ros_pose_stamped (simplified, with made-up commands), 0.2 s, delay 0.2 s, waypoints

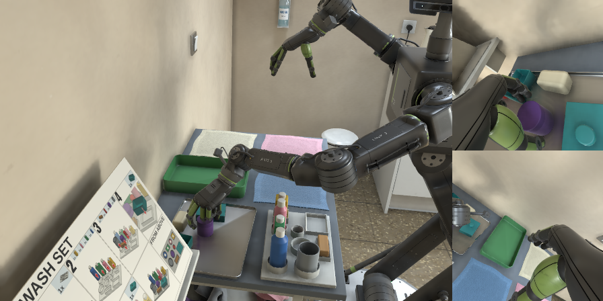R 426 27 437, 0 0 -100, 100 0 0, 96, tips 15 -12 123, 21 106 124, 4 106 125, -13 107 122, -28 104 102. L 647 290 51, 6 4 -100, -73 -68 -7, 66, tips 15 -6 124, 24 -87 126, 7 -88 125, -10 -40 66, -22 -39 59. Base. Camera 422 1255 818, 15 -87 -47, -99 -17 1
right_pose: {position: {x: 0.4257, y: 0.0268, z: 0.4375}, orientation: {x: 0.707, y: 0.707, z: -0.001, w: 0.000}}
right_gripper: {position: 0.0960}
right_thumb: {thumb_x: 0.0149, thumb_y: -0.0120, thumb_z: 0.1231}
right_index: {index_x: 0.0211, index_y: 0.1056, index_z: 0.1242}
right_middle: {middle_x: 0.0039, middle_y: 0.1063, middle_z: 0.1253}
right_ring: {ring_x: -0.0126, ring_y: 0.1067, ring_z: 0.1216}
right_little: {little_x: -0.0282, little_y: 0.1043, little_z: 0.1022}
left_pose: {position: {x: 0.6468, y: 0.2897, z: 0.0507}, orientation: {x: -0.915, y: 0.401, z: -0.019, w: 0.032}}
left_gripper: {position: 0.0663}
left_thumb: {thumb_x: 0.0147, thumb_y: -0.0063, thumb_z: 0.1243}
left_index: {index_x: 0.0238, index_y: -0.0874, index_z: 0.1256}
left_middle: {middle_x: 0.0067, middle_y: -0.0877, middle_z: 0.1252}
left_ring: {ring_x: -0.0101, ring_y: -0.0404, ring_z: 0.0661}
left_little: {little_x: -0.0217, little_y: -0.0389, little_z: 0.0594}
base: {forward: 0.0000, left: 0.0000, turn_left: 0.000}

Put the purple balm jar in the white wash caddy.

right_pose: {position: {x: 0.4263, y: 0.0267, z: 0.4375}, orientation: {x: 0.707, y: 0.707, z: -0.001, w: 0.000}}
left_pose: {position: {x: 0.6469, y: 0.2896, z: 0.0509}, orientation: {x: -0.915, y: 0.401, z: -0.019, w: 0.032}}
left_gripper: {position: 0.0593}
left_thumb: {thumb_x: 0.0147, thumb_y: -0.0123, thumb_z: 0.1243}
left_index: {index_x: 0.0238, index_y: -0.0834, index_z: 0.1256}
left_middle: {middle_x: 0.0067, middle_y: -0.0827, middle_z: 0.1252}
left_ring: {ring_x: -0.0101, ring_y: -0.0405, ring_z: 0.0655}
left_little: {little_x: -0.0214, little_y: -0.0388, little_z: 0.0594}
base: {forward: 0.0000, left: 0.0002, turn_left: 0.000}
